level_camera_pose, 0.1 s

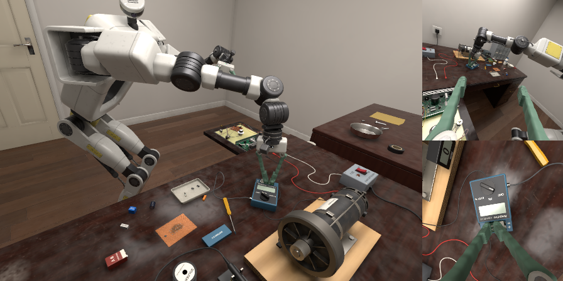R 247 495 640, 10 99 -14, -94 14 32, 6. L 88 254 1182, -6 21 -98, -97 -23 1, 124. Camera 540, 3 48 88, 100 -6 0
R562624410510599486406514532006 L522563545494521402403477501124

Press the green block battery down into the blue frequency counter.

R560617410510599486406514532046
